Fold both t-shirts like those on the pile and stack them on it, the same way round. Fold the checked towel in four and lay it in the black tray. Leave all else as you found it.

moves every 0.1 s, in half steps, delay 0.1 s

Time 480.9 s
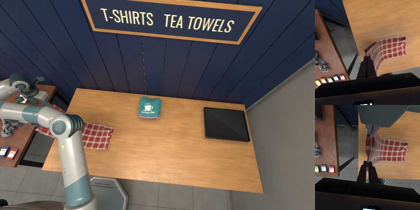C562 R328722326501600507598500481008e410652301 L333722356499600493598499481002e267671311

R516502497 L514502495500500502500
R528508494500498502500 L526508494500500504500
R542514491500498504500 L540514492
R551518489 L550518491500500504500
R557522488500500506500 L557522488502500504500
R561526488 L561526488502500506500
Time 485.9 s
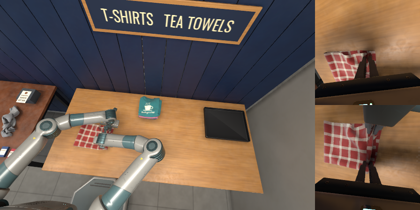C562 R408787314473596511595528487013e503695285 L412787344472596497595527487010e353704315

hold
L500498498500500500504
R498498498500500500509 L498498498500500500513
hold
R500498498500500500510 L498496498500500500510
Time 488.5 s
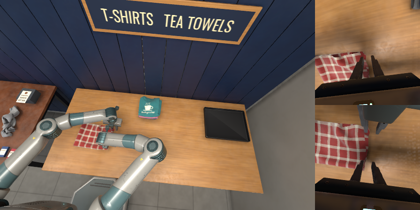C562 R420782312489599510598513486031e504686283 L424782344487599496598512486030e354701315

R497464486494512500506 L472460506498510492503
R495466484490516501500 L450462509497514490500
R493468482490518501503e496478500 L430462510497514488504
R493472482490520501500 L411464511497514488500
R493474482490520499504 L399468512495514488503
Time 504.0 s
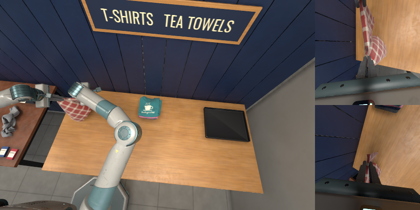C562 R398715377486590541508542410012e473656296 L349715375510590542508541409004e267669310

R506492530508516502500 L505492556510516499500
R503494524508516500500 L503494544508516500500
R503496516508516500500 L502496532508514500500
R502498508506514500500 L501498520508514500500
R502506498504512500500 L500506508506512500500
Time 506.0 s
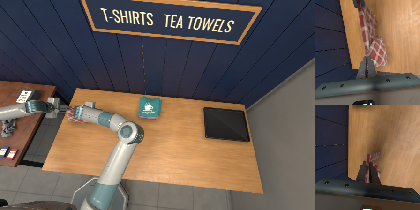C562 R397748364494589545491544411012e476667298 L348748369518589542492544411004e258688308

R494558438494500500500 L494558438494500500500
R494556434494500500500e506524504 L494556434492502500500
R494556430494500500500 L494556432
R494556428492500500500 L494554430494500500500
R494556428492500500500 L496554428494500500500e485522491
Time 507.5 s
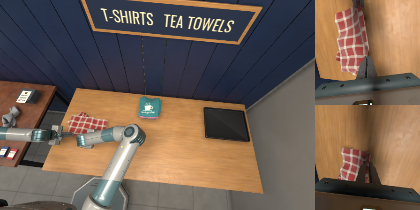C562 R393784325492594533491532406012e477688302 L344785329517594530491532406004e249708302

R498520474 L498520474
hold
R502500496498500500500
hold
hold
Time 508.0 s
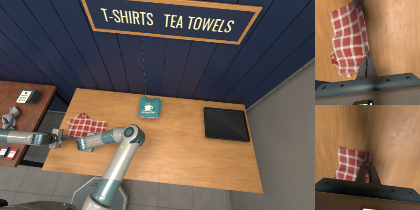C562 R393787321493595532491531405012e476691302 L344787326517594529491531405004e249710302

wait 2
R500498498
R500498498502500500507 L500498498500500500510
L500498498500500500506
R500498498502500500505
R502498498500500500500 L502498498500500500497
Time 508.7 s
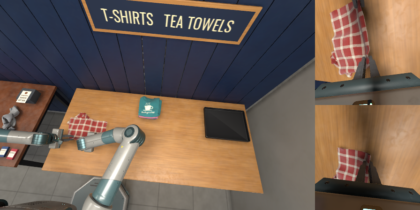C562 R393787321493594532491531405013e476691302 L344787326517594529491531405010e249710302

hold
hold
R502498498500500500510 L502498498500500500509
R500498496500500500506
L500498496
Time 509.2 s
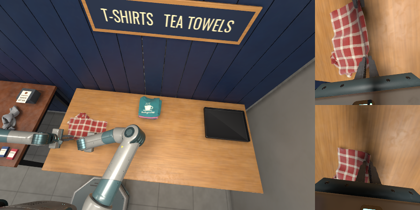C562 R393787321493595532491531405023e476691302 L344787326517594529491531405019e249710302

hold
R500498498500500500510 L500496496500500500510
R502498496
R501496490 L501496490
R501496482 L499496482
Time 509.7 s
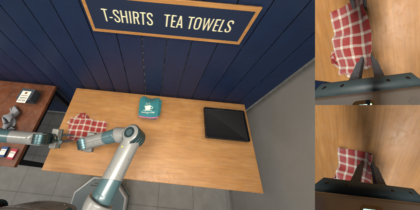C562 R393787321493595532491531405029e476691302 L344787326517594529491531405029e249710302

R498496470 L498496468
R495494456 L497494458
R495494452e492502504 L497494452e498500498
R497492456e492500502 L497492456
R498484468498500500503e496488502 L498482468498500500503
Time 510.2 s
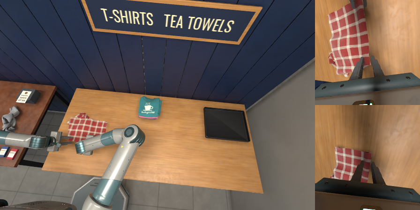C562 R392786315493595532491531405029e476691302 L343786320517594529491531405029e248711301

R501470482492500500500e506476496 L499468482492500500500
R502456494486500501503e514456493 L500450494486500503503
R506450498482500503500e517450487 L502444498482500503500
R506452502482494501500e521452487 L504442506482494503500
R510464501486482499500e521464485 L507454512482482501500
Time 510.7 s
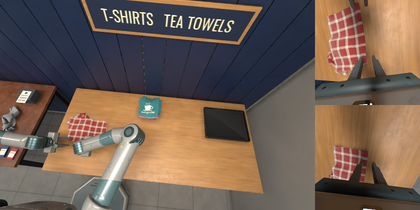C562 R392780312492596525491524403035e477683301 L343779316516596522491524403035e248703302

R510476499488470497500e519474487 L509468521482472501500
R512482501492462496500e519478487 L512476535482464499500
R514486501492460496503e521478487 L517478549484462499503
R516488501492458496500 L522482559484460501500
R516490501492458496500 L526484567484460501500
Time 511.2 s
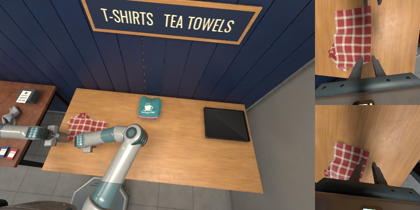C562 R395775312490598516513517402038e481678298 L345773323513598513511512401038e253700306

R518492501492460496500 L530484572484460501500
R518492501492460496500 L533486574484462501500
R516494503492460496500 L535488574486462501500
R512494503492460494503 L534490568486462501503
R508496504492460494500 L534494562486460501500
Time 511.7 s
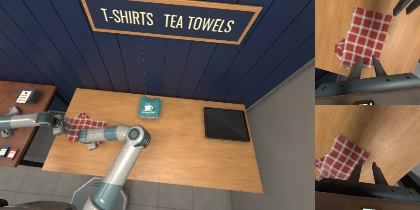C562 R398774313489599508538511408038e484677297 L350771336509599505535501406038e262699311

R504496504494458494500 L535496554488460501500
R502498504498456496500e490496505 L539498548490456503500e564496526
R502500506504456496500 L545500541494454504500
R502502508506456496500 L549500541496454506500
R503504510508456496500 L554504537496454508500
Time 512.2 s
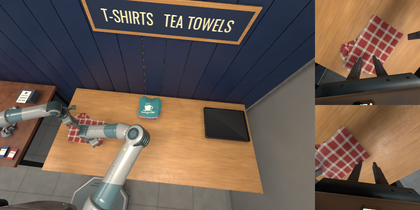C562 R399774314492600501564506423041e482676297 L358770348508600498561494421041e274698317

R503504512508456496500 L560506536496454508500
R503506512508456496500 L564508534496452508500
R501506514508456496500 L566508532496452506500
R501506512506454496500 L568510526496452506500
R501506512506454496500 L565512522496454506500
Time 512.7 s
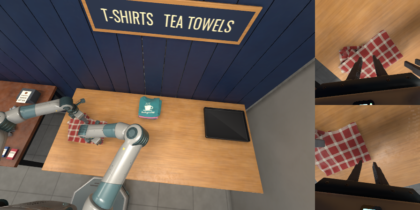C562 R399775317494600504584508447041e481676298 L370772355503600496584496446041e291699321

R501508512506456496500e492500504 L565512516496454508500
R501510512508456496500 L563512510496454508500
R499510512508462496500 L560514502496458506500
R499512510506470498500 L556516497498470504500
R499514510502480498500 L552522493500480504500
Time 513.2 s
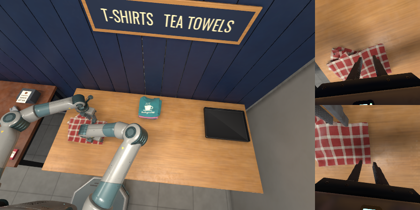C562 R400777320495600507597506478041e479677299 L384775359499600493598499478041e311701324

R499518510500486498500 L550526491502486504500
R499522510500488498500 L549530487502488504500
R498526508500488498500 L549534483502488504500
R496528508502488498500 L549536481502488504500
R496530508502488498500 L547538477502488504500
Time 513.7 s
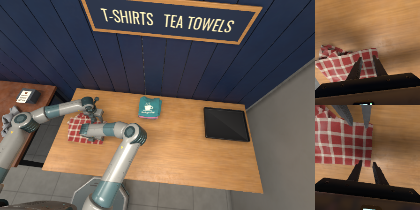C562 R399782323496600507599505488041e478680300 L395781357497600493599502488041e322704323

R496524506502490498500 L539532478500490502500
L523520483
R498506500
hold
hold
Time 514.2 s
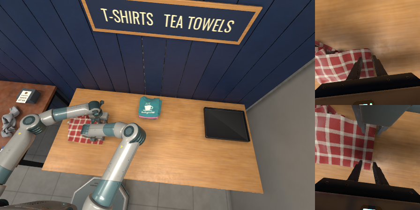C562 R399786324496600507600504494041e476682301 L401786354496600493600504494041e327707322

hold
hold
hold
L498498498
hold
L496498498
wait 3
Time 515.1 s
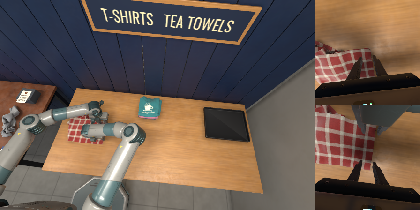C562 R399786324496600507600504494041e476682301 L400786354496600493600503493041e327707322

R500514498 L498512498
R500528498 L496526498
R502538496 L494536496
R500536498500500500503 L494534498500498500503
R500526498 L496526496
R500518498 L496516498
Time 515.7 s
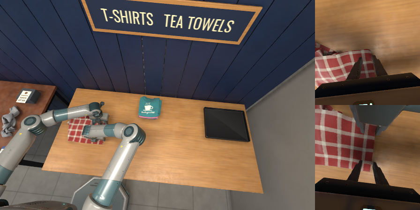C562 R399792324497600507600504494044e476687302 L400792354496600493600504494044e327710322

R500508498
hold
hold
R498504498 L496502498
R494504498500500500495 L494502498500500500495
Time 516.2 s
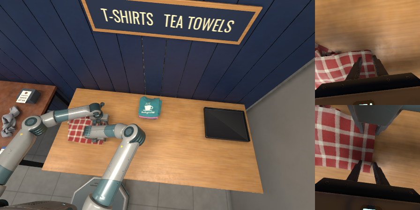C562 R399793324497600507600504494044e476688302 L400793354496600493600504494044e327711322

R492504498 L492502498
R490502499500500500493 L492502498500500500492
R488502499 L490502499
R490502499500500500493 L490502499500500498496
R488502499 L488502499
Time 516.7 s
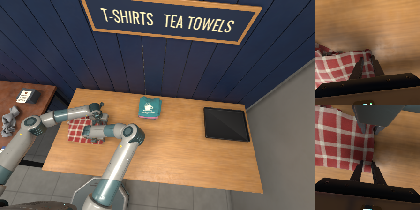C562 R398793324497600507600504494026e475688303 L398793354496600493600504494028e326711322

R490504499500500500496 L488502499500500498493
R490504497 L488502499500500500500
R490504497500500500495e490500505 L490502499500500500497
R490504497 L490502499
R492504496
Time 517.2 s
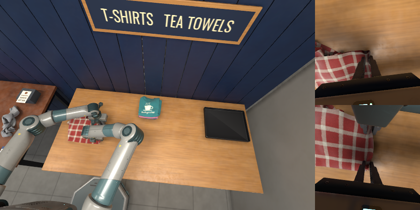C562 R397793324496600507600504494017e473687303 L397793354496600493600503494018e324710322

hold
hold
R496504498500500500495 L496502498500500500493
hold
hold
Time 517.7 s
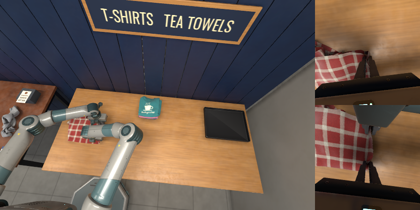C562 R396793324496600508600504494013e472687304 L396793354496600494600503494012e323710322

L496502500
R498504496500500500494 L496502500500500500494
R498504496500500500494 L496502500500500500494
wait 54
R500488498 L496488498
R500474498 L496472498
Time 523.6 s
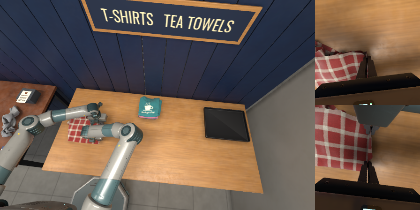C562 R395793324496600508600505494005e472687304 L396793354496600494600503494005e323710322

R498456498 L494454500
R494442496 L494442498
R492434496500498498500 L490432499500500498500
R488428499498498496500 L488428499500498496500
R482420501500496494500 L482420503
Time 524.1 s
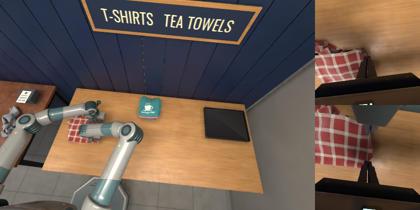C562 R395783324496600508600504494005e473680303 L395784354497600494600503494004e320704323

R476414503500496494500e468442502 L474414504500498496500
R468406504500496494500e466434500 L466406504500498494500
R464400504500498494500 L462400504500498494500
R460396506500498494500 L458394505500496494500
R458392509500498494500 L456394507
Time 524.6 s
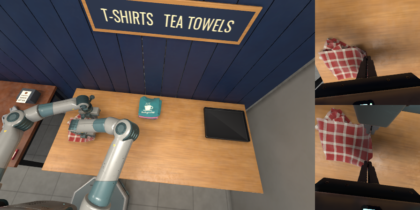C562 R391768325500600507600501496005e468670303 L390768355500600494600500496004e313696324

R458392509500496494500 L456390509498496496500
R460390508 L454390509498498496500
R460390506500496494500e455444493 L458390507500498494500
R464392506e457442489 L458392507500498494500
R468394506500498494500 L464394506500496494500
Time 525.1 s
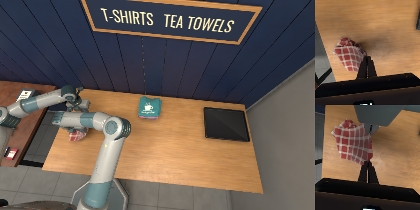C562 R382744327504600507600496498005e458655301 L381744357504600493600496498004e302683323

R472398506500498494500 L468398506
R478402505500496496500 L474400506500496496500
R480404505 L478404505
R484406505500496498500 L478406505500496498500
R484406505500496498500e475460483 L480406505
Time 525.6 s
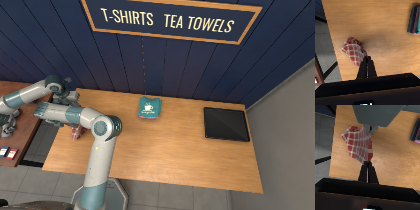C562 R377725329507600507600493500005e453647298 L375726359507599493600493500004e298675321

R486406505502496498500e473458484 L480406503500496500500
R486406505502496498500e475460483 L480406503500496500500e507436482
R486408503e473466484 L482408503502496498500e505428482
R488410503500496498500e471468486 L484408505502496498500e509430479
R488410505e471470484 L484410505e513430477
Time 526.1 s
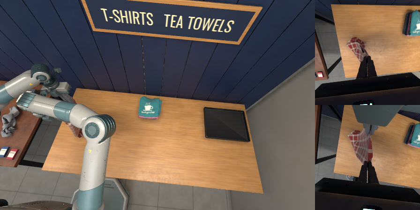C562 R373705330508599508600492503005e447637294 L371705361509599494600491503004e298660317

R488410505500496498500e469470486 L486410505500496500500e520434475
R490412505500496498500e469472484 L486410505500496500500e523440479
R492412504500496498500e467472484 L488410505500496498500e527442476
R494412504500496498500 L488412503502496498500e529440476
R494414504502496498500 L490412505502496498500e535444476
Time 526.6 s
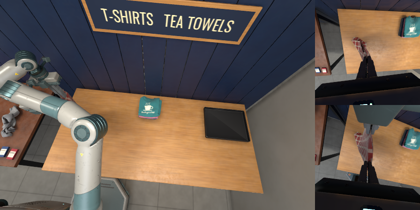C562 R371689332509599508599491505005e442631291 L368689362510599494599491506004e300649313

R496412504502496498500 L492412502e542444473
R498418504502496498500 L494418502500496500500e546452473
R500442502 L498442500
R502468500500498500500
L500488498502500500500
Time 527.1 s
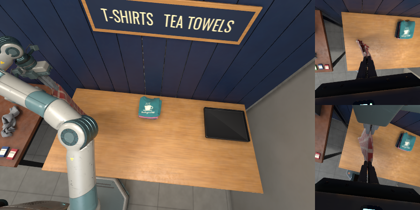C562 R370672333510599508599490508005e436625287 L366672363511599494599490508004e307638308

R502496498
L500498498
hold
hold
hold
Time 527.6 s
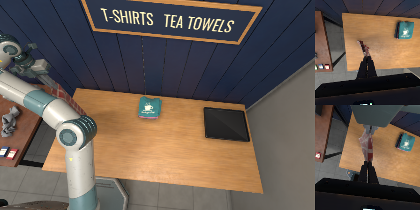C562 R370671333509599508599490508005e436625286 L366671363511599495599489508004e307637307

R502498496 L504498496
hold
hold
R502498494
hold
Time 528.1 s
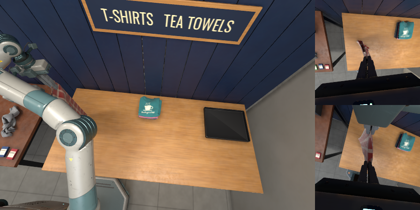C562 R370671333509599508599490508005e436625286 L366671363511599495599489508004e307637307

hold
hold
hold
hold
hold
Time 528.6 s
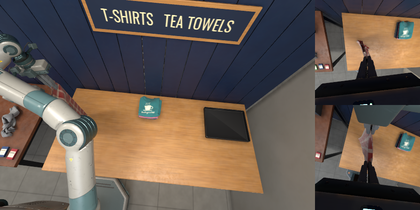C562 R370671333509599508599490508005e436625286 L366671363511599495599489508004e307637307

R502490498e496498504 L502490496e510496503
R502478498e496484504 L502478496e510484503
R502460496e496468504 L502460496e512466503
R502444496e494456502 L500444496e514454501
R500436496e492450502 L500436496500500500500e518448501
R500436496e492450502 L500438496e516450503
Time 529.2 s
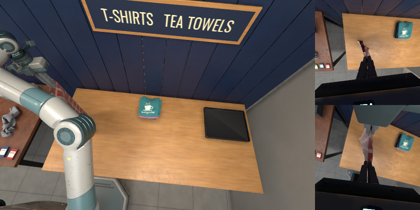C562 R370665333509599508599490508005e436618286 L366665363511599495599489508004e308630307

R500442496e494452504 L502442496e514452503
R502448498e498454504 L502448498e510454503
R502448498e498454504 L502448498e510452503
R502448498e498452504 L502446498e508452504
R502446496e498450504 L502444496e506450504
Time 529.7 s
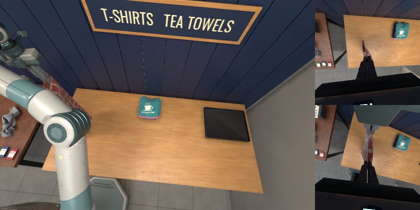C562 R370653333509599508599490508005e435608286 L366654363511599494599489508004e309619307

R500444496e496450504 L500444496e506450504
R502444496e496450504 L500446496e506450504
R500442496e496450504 L500444496e510450503
R502446496e498452504 L502446496e508450504
R502452496e500454506 L502452496e504454506
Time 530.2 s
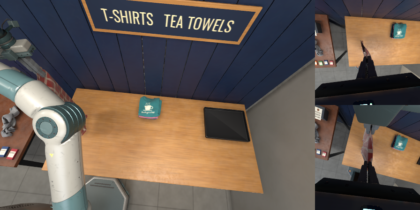C562 R370642333509599508599490508005e435596286 L366643363511599494599489508004e309608307

R502468496e502464508 L502466496e500464506
hold
hold
hold
R502496498
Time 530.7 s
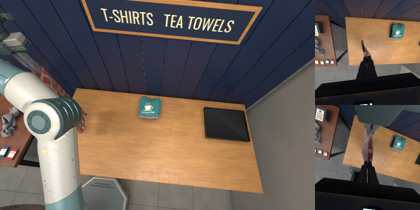C562 R370638333509599508599490508005e436591286 L366638363511599494599490508004e307603307

hold
hold
hold
hold
hold
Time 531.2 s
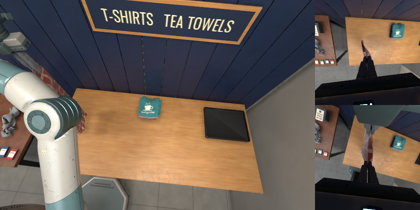C562 R370637333509599508599490508005e436591286 L366637363511599494599489508004e307603307

hold
hold
hold
hold
hold
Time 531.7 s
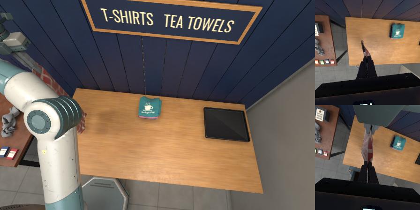C562 R370637333509599508599490508005e436591286 L366637363511599494599489508004e307603307

hold
hold
hold
hold
hold
hold
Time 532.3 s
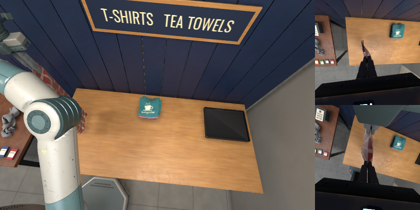C562 R370637333509599508599490508005e436591286 L366637363511599494599489508004e307603307

hold
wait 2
B500499500
B500494500
B500487500
B500480500
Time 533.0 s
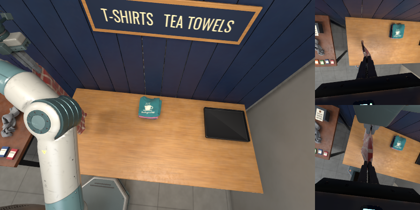C562 R371637333510599508599490508005e437591286 L367637363511599494599489508004e308603307

B499472500
B499465500
B499458500
B500453499
B499447500
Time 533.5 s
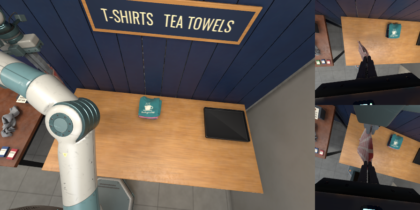C562 R388637331509599508599490508005e457591284 L384637361511599494599489508004e328603305

B499441500
B499436500
B499433499
B499430499
B498426499
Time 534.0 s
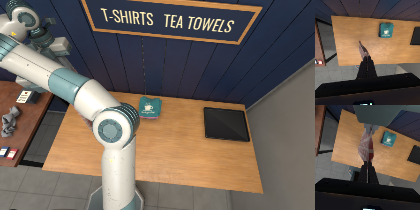C562 R420637327509599508599490508005e489591280 L416637357511599494599489508004e361603301

B499424500
B499423500
B499423500
B498423499
B499424499
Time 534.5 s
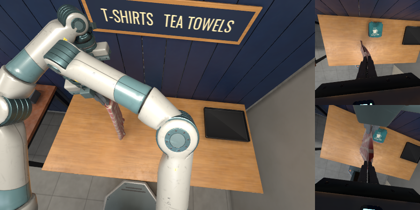C562 R459637323509599508599490508005e528591275 L455637353511599494599489508004e400603296

B499425500
B499428500
B498431500
B499435499
B499439500
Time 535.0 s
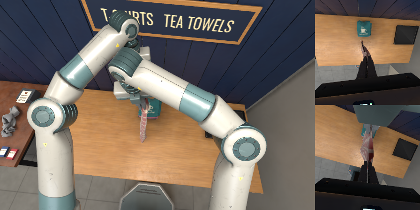C562 R493637319509599508599490508005e558591272 L489637349511599494599490508004e429603293

B499444500
B499449500
B499456499
B499462499
B499469500
